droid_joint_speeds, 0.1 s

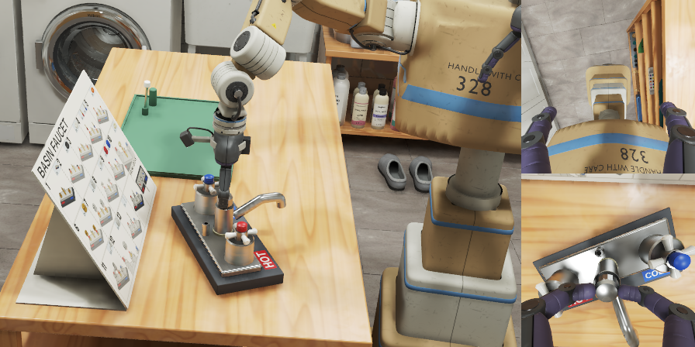R joints -51 137 21 72 -58 37 -73, 423 -527 972, 0 0 -100, -99 -11 0, 23, tips 0 -22 130, 0 18 130. L joints 166 -12 -124 82 -29 78 -61, 283 -8 1226, 0 0 -100, 0 -100 0, 126, tips 0 75 146, 0 -74 147. Torso joints 504. Base. Camera 1813 -329 1810, -87 -8 -48, -14 99 8

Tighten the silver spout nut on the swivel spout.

[-0.13, -0.11, 0.38, -0.11, -0.36, -0.16, 1.78, 0.93, 0.000, 0.000, 0.000, 0.000, 0.000, 0.000, 0.00, 0.00, 0.00, 0.00, 0.00, 0.00, 0.00, 0.00, 0.000, 0.000, 0.000, 0.000, 0.000, 0.000, 0.000, 0.000, 0.000, 0.00]
